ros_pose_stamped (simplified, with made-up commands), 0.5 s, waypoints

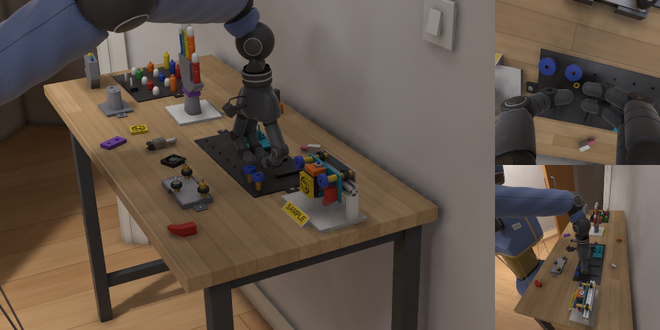R 772 -145 31, 1 0 -100, -38 92 -1, 13, tips 0 -19 158, 15 17 160, -15 17 160. Base. Camera 449 -1667 759, 17 89 -42, 98 -21 -5
pose: {position: {x: 0.7720, y: -0.1451, z: 0.0306}, orientation: {x: -0.194, y: 0.981, z: -0.003, w: 0.004}}
gripper: {position: 0.0134}
thumb: {thumb_x: 0.0000, thumb_y: -0.0188, thumb_z: 0.1582}
index: {index_x: 0.0152, index_y: 0.0170, index_z: 0.1599}
middle: {middle_x: -0.0152, middle_y: 0.0172, middle_z: 0.1603}
base: {forward: 0.0000, left: 0.0000, turn_left: 0.000}

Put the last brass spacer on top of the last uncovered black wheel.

pose: {position: {x: 0.7718, y: -0.1472, z: 0.0064}, orientation: {x: -0.195, y: 0.981, z: -0.003, w: 0.003}}
gripper: {position: 0.0130}
thumb: {thumb_x: 0.0000, thumb_y: -0.0187, thumb_z: 0.1582}
index: {index_x: 0.0152, index_y: 0.0166, index_z: 0.1601}
middle: {middle_x: -0.0152, middle_y: 0.0173, middle_z: 0.1602}
base: {forward: -0.0001, left: 0.0001, turn_left: 0.000}
